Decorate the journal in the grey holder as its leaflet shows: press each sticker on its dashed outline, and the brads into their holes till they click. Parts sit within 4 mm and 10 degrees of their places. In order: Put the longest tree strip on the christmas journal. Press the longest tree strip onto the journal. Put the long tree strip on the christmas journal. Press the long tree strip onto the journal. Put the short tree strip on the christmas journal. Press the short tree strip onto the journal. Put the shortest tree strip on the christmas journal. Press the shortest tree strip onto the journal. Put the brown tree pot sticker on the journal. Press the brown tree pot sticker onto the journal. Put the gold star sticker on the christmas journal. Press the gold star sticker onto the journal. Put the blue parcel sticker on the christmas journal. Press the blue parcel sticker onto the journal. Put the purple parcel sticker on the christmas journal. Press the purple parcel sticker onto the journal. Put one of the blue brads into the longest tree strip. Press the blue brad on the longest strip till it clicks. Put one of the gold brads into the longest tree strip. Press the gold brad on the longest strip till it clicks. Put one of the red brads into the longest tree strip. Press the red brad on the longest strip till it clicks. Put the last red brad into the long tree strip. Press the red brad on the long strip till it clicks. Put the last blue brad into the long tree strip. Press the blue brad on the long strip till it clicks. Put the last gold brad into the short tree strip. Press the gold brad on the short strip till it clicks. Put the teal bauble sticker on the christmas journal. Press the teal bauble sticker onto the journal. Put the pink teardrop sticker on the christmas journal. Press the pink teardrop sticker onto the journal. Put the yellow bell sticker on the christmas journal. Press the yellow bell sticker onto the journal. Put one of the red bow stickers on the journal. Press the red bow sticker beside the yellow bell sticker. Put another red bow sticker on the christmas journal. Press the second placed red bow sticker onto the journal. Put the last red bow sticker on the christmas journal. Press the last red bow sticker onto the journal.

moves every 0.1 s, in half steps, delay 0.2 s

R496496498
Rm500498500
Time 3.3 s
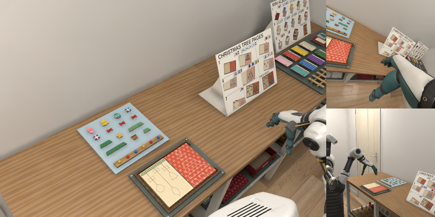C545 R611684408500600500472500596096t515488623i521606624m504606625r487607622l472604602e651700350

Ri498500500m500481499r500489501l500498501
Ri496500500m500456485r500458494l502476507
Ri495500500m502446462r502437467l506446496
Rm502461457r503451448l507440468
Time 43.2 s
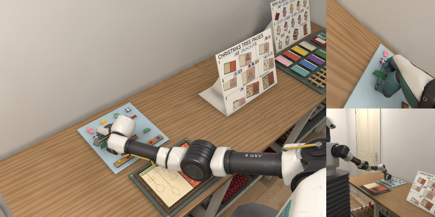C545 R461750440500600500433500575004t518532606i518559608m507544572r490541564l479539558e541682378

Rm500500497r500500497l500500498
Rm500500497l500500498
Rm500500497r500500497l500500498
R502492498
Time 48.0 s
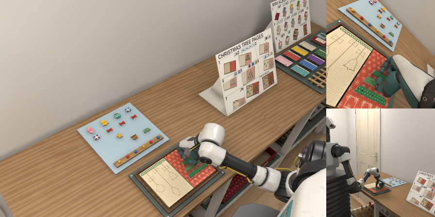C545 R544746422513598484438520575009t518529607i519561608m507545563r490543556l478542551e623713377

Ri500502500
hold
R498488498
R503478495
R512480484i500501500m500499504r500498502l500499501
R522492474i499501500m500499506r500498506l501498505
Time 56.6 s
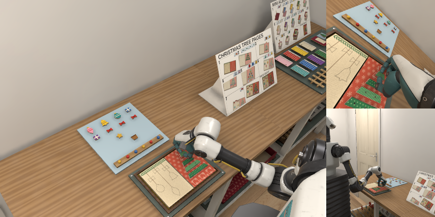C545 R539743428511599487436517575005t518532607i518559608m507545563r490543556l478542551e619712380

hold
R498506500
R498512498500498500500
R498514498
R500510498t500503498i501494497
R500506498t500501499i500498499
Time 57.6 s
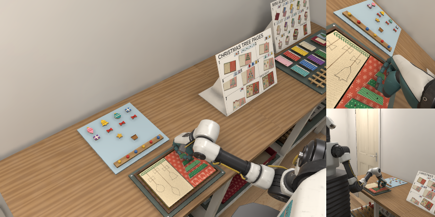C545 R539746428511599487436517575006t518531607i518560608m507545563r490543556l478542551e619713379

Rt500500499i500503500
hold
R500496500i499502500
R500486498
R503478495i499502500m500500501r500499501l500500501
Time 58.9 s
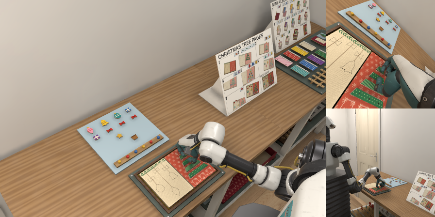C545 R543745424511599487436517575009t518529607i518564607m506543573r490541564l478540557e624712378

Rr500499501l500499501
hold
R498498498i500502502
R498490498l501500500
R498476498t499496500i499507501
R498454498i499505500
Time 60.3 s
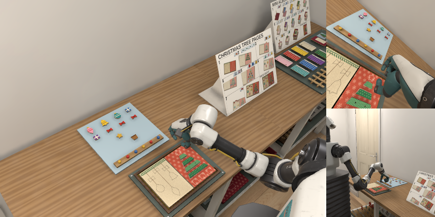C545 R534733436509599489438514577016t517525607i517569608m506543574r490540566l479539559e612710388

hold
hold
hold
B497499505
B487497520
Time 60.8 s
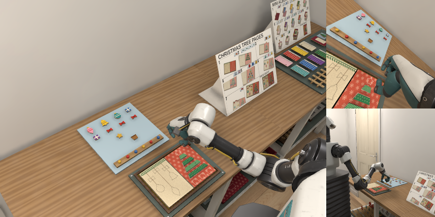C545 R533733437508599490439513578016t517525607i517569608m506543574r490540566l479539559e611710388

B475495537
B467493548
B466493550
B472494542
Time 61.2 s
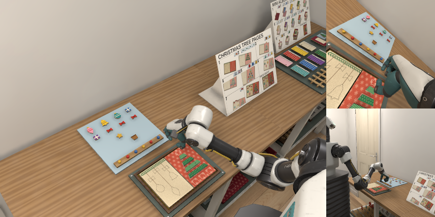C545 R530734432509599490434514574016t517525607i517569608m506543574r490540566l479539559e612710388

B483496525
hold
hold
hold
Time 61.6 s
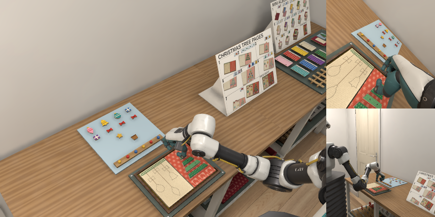C545 R529733421509599492426512566016t517525607i517569608m506543574r490540566l479539559e613710387

hold
hold
hold
hold
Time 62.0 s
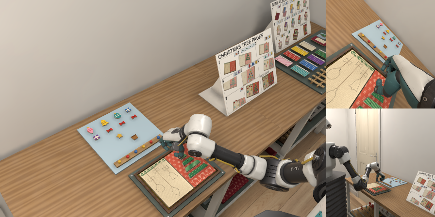C545 R527733422510599491426513565016t517525607i517569608m506543574r490540566l479539559e613710387

hold
hold
R492498503
R485496511502502501500
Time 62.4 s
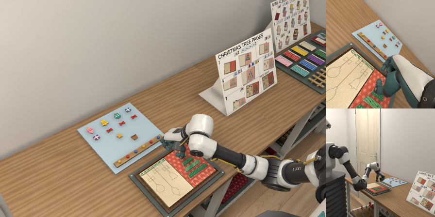C545 R528733422510599491426513566016t517525607i517569608m506543574r490540566l479539559e613710387

R470496526503504503500
R453498539505504504500
R434498555505506504500
R420496566507508505500
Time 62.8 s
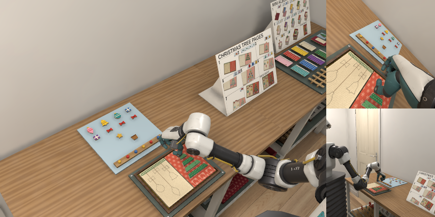C545 R524733425508599492427512567016t517525607i517569608m506543574r490540566l479539559e607709387

R414496572508508508500
R413496574508508508500
R415496575508508508500
R419502570510508508500
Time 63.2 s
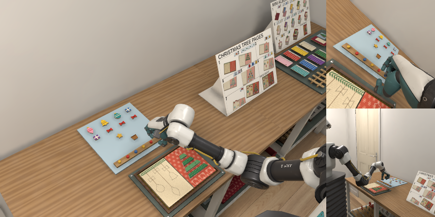C545 R510733437505600495429508570016t517525607i517569608m506543574r490540566l479539559e593706388

R439522553508506506500
R464542528505504504500
R486542512
R499530502
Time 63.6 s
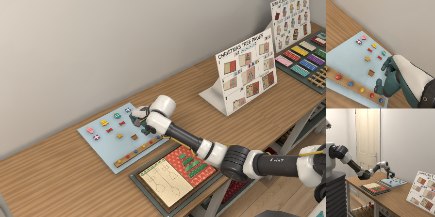C545 R493737452501600499433502574016t517525607i517569608m506543574r490540566l479539559e573697388

R503514499
R502504496
hold
hold
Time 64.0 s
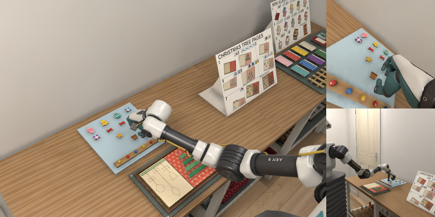C545 R492743453500600499433501574016t517525607i517569608m506543574r490540566l479539559e573697387

hold
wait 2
R505496498
hold
R505494498
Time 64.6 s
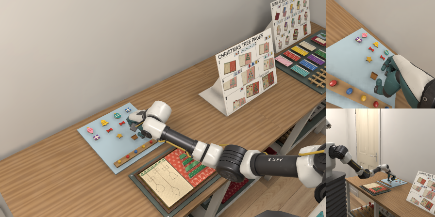C545 R492743453500600500433500574016t517525607i517569608m506543574r490540566l479539559e573697387

R503494499
hold
hold
R493506491502500501500
R488518486
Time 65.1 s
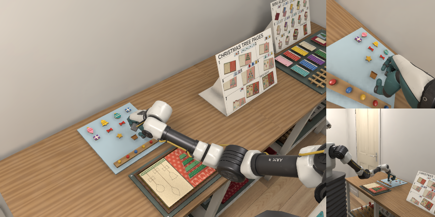C545 R492743453500600500433500574016t517525607i517569608m506543574r490540566l479539559e573697387

R489524485
R495522491
R500520496
R501514498
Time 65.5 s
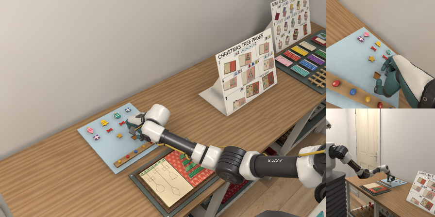C545 R490746452500600500433500574016t517525607i517569608m506543574r490540566l479539559e572697386

R501506498
hold
hold
Rt501505500i501495500
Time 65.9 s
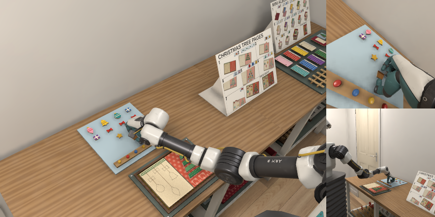C545 R490750451500600500433500574016t517525607i517569608m506543574r490540566l479539559e571697385

hold
Ri500495500
Rt499497500i500495500
Ri500495500
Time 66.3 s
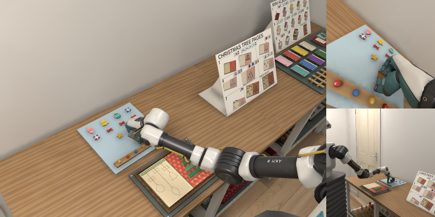C545 R490750451500600500433500574010t518529607i518565608m506543574r490540566l479539559e571697385

Ri501495500
Rt500500499i500499499
Rt500503498i500498498r500500499
Rt501505498i501496497m500500497r500500497l500500498
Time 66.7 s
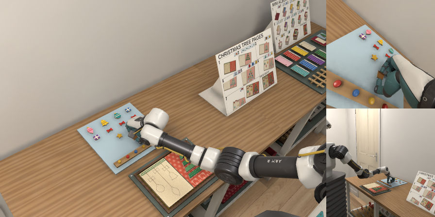C545 R490750451500600500433500574011t517526607i518561609m506543574r490540566l479539559e571697385

Rt501507498i501494497
Rm500500497r500500497l501500497
Ri501493497m500500497r500500497
Ri501493497m500500497r500500497l501501498
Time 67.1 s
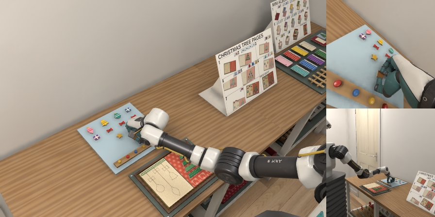C545 R490750451500600500433500574008t518529606i518560607m506543571r490540564l479539557e571697385

Rm501500497r500500497l500500498
Rt499504497m501500497r500500497l500500498
hold
R502492496m500500497r500501498l500501498
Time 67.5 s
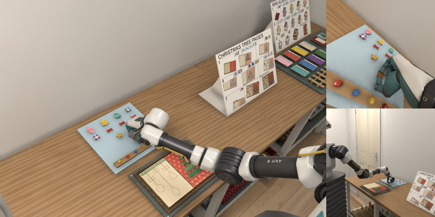C545 R490750451500600500433500574007t518530607i518561608m507543567r490540560l479540554e571697385

R502484496
R503466497
R503446497m500501499r500501498l500501499
R517434490502500501500
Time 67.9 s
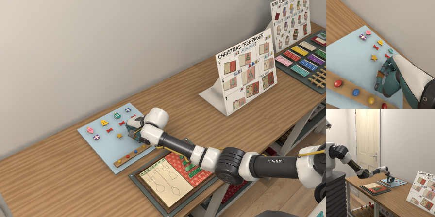C545 R490748451500600500433500574007t518530607i518561608m507543564r490540558l478540552e571697385

R539432473504500502500
R566446456505500504500m500501499r500502499
R584468444506498507500
R593490437506498507500
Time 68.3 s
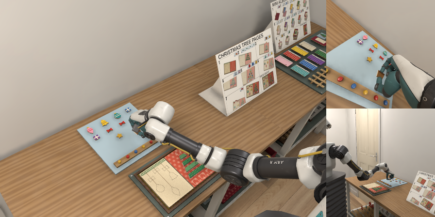C545 R497735447498600503433497574007t518530607i518561608m507545563r490542556l478541551e581703386

R599498435506498507500
R598498432506498507500
R599498433507498505500
R599498433507498505500
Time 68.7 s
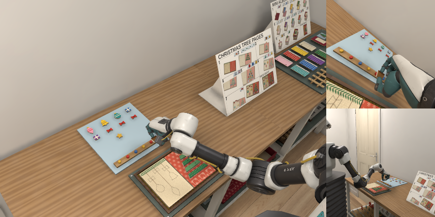C545 R515734435493599508433489573008t518530607i518561608m507545562r490543556l478541551e607711383

R599500435506498507500
R597500434508498508500
R597500434508498508500
R597500434508498508500
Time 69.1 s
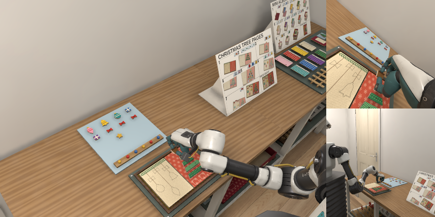C545 R535734422488598513433482572008t518530607i518561608m507545562r490543556l478541551e633711380

R597502434506498507500
R583512441507498505500
R559530457
R534540475502498501500
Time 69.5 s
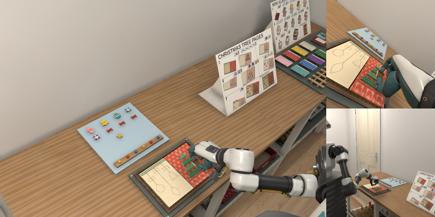C545 R554735410483597518433475570008t518530607i518561608m507545562r490543556l478541551e657704372

R514536488
R502524496500500500500t498503497
R496512498
hold
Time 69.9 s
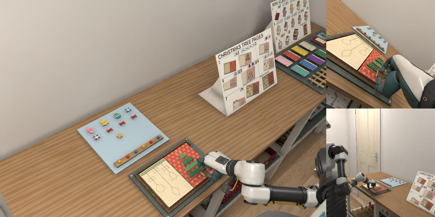C545 R559742407482597519433474569008t518530607i518561608m507545562r490543556l478541551e662703365

hold
hold
hold
hold
R494500500
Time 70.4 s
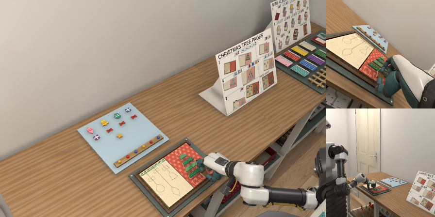C545 R558743407482597519433474569008t517531607i518561608m507545562r490543556l478541551e662703364

hold
hold
hold
R497506497500502500500
R497514497500504500500
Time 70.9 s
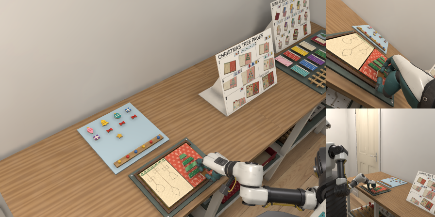C545 R558743407482597519433474569008t517531607i518561608m507545562r490543556l478541551e661703364

R497516497500504500500
R498510499t499502499i501494497
R498504499t500501499i501498499
Rt500499500i500501500
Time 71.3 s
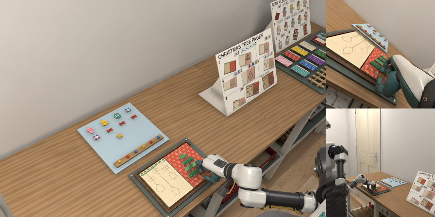C545 R558745407482597519434474571008t517530607i518561608m507545562r490543556l478541551e660705361

Rt500496500i500503500
Rt500495501i499504500
Rt500497500
Rt500500499i499503500m500499505r500499502l500499503
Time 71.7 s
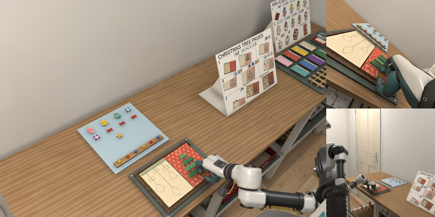C545 R558746407482597519434474571013t517527607i518564608m507545562r490543556l478541551e660705361

Ri500501499m500499506r500498506
Rm500500506r500499504l501497504
R496488498m499500506l501499505
R493478501m499500505r500498503
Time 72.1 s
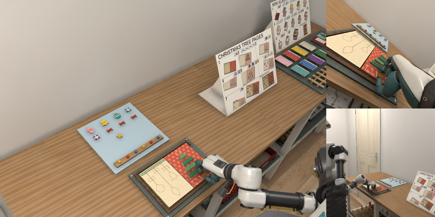C545 R558746407482597519434474571014t517527606i517566608m507544568r490541560l478540555e660705361

R483480515m500499504r500498504
R476490527m500500502l500500502
R480504522
R490512509m500500501r500501501
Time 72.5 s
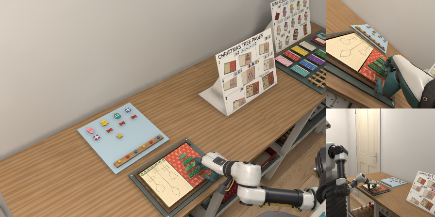C545 R556743410482597519434474571013t517527606i517566608m506543573r491539564l479539559e658705366

R497512497r500501501
Rt501501501r500501501
hold
Rt502499502
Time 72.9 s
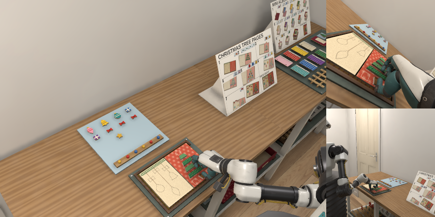C545 R555744411482597519434474571012t516528605i517566608m506543574r491540565l479539560e657705366

Rt502498502
R498500499
R498492499t502498502
R496472498
R496448498
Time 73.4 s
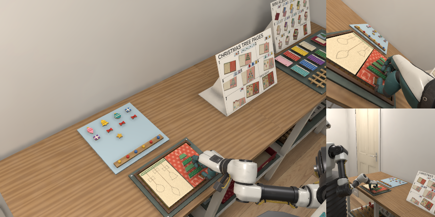C545 R555744411483597519434475571012t517528606i517566608m506543574r491540566l479539560e657705367

R499442497t500500499
R499454497t499500499
R499472497
hold
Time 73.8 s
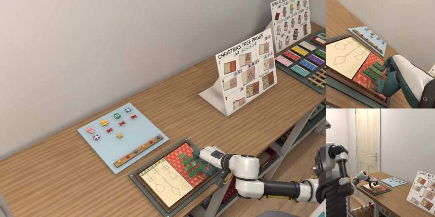C545 R555736411482597519434474571013t518527607i517566608m506543574r491540566l479539560e658703373

hold
hold
B500497504
B501488515
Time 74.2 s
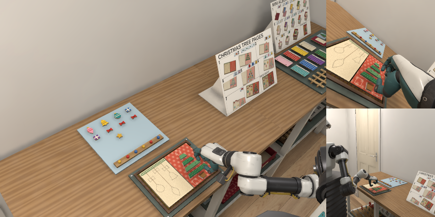C545 R555733411482597519434474571013t517527606i517566608m506543574r491540566l479539560e658702374

R497498501 B502476528
B503468538
B503465541
B503469536
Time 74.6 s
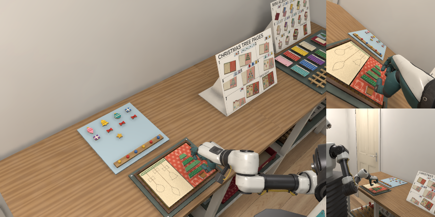C545 R549733414481597518430474567013t517527606i517566608m506543574r491540566l479539560e654702387

B502479525
hold
hold
hold
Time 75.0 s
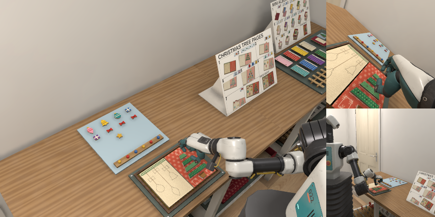C545 R542734422480597516424475560013t517527606i517566608m506543574r491540566l479539560e650702398

hold
hold
hold
hold
